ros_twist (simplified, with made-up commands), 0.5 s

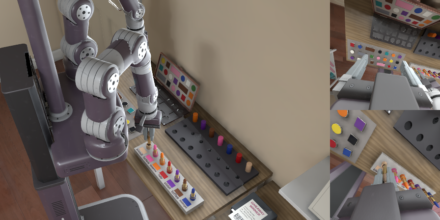R 244 -13 92, 0 -1 -100, 89 -45 0, 13. L 293 276 254, 1 0 -100, 35 -94 0, 94. Base. Camera -28 -1000 1260, 23 67 -71, 94 -33 -1

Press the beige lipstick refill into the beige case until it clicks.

right_twist: {linear: {x: -0.002, y: 0.001, z: -0.002}, angular: {x: 0.01, y: -0.01, z: 0.01}}
right_gripper: {position: 0.000}
left_twist: {linear: {x: 0.000, y: 0.000, z: 0.000}, angular: {x: 0.00, y: 0.00, z: 0.00}}
left_gripper: {position: 0.094}
cmd_vel: {linear: {x: 0.000, y: 0.000}, angular: {z: 0.000}}
